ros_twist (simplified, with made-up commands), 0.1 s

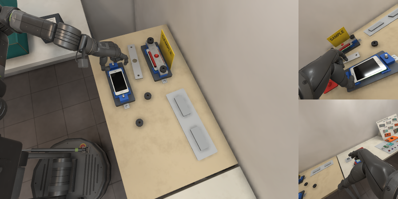R 385 -201 1164, 39 70 -60, 90 -44 7, 96, tips 15 -12 123, 21 106 124, 4 106 125, -13 107 122, -28 104 102. L 425 434 921, 12 -8 -99, -94 -32 -9, 37, tips 16 -12 114, 15 -85 121, 6 -44 75, -10 -41 66, -22 -40 59. Camera 525 40 1525, 5 37 -93, 100 -6 3

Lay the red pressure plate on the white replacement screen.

right_twist: {linear: {x: -0.003, y: 0.000, z: 0.001}, angular: {x: 0.00, y: 0.00, z: 0.00}}
right_gripper: {position: 0.096}
right_thumb: {thumb_x: 0.000, thumb_y: 0.000, thumb_z: 0.000}
right_index: {index_x: 0.000, index_y: 0.000, index_z: 0.000}
right_middle: {middle_x: 0.000, middle_y: 0.000, middle_z: 0.000}
right_ring: {ring_x: 0.000, ring_y: 0.000, ring_z: 0.000}
right_little: {little_x: 0.000, little_y: 0.000, little_z: 0.000}
left_twist: {linear: {x: -0.081, y: 0.104, z: -0.021}, angular: {x: -0.31, y: -0.03, z: 0.03}}
left_gripper: {position: 0.026}
left_thumb: {thumb_x: 0.005, thumb_y: -0.042, thumb_z: -0.004}
left_index: {index_x: 0.007, index_y: 0.035, index_z: -0.013}
left_middle: {middle_x: 0.000, middle_y: 0.000, middle_z: 0.000}
left_ring: {ring_x: 0.000, ring_y: 0.000, ring_z: 0.000}
left_little: {little_x: 0.000, little_y: 0.000, little_z: 0.000}
